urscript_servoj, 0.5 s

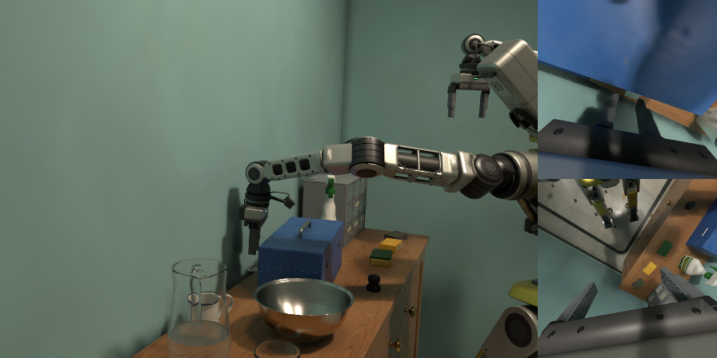R joints 154 2 -114 65 -25 104 -123, 341 15 483, 0 0 -100, 0 100 0, 110. L joints -39 104 9 48 -61 72 -160, 324 715 114, 4 5 -100, -87 50 -1, 31. Torso joints 383. Camera -985 1195 526, 92 -36 -16, -36 -93 3
servoj([2.6950, 0.0271, -1.9840, 1.1294, -0.4311, 1.8198, -2.1393]) # right
rq_move(0) # right
servoj([-0.6758, 1.8136, 0.1548, 0.8322, -1.0673, 1.2619, -2.7939]) # left
rq_move(184) # left
set_torso([0.383])

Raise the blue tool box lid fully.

servoj([2.6958, 0.0268, -1.9835, 1.1296, -0.4309, 1.8196, -2.1385]) # right
servoj([-0.6122, 1.9435, 0.1672, 1.0057, -1.0724, 1.2993, -2.6729]) # left
rq_move(51) # left
